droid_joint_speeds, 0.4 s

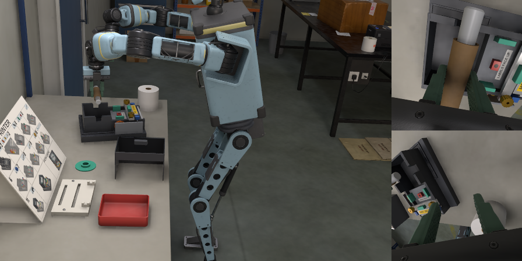R joints 99 48 -79 91 107 -79 44, 516 -198 243, -1 45 -89, -3 -89 -45, 50. L joints 117 16 -115 76 107 -72 -24, 545 95 174, 0 0 -100, -98 -19 0, 30. Torso joints 489. Base. Camera 269 2025 959, -8 -90 -44, -100 5 7

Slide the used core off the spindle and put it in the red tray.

[-0.35, 0.10, 0.43, -0.17, 0.69, 0.30, -0.50, 0.55, 0.20, -0.19, 0.19, -0.16, 0.18, -0.30, -0.14, 0.75, 0.001, 0.000, 0.000, 0.000]
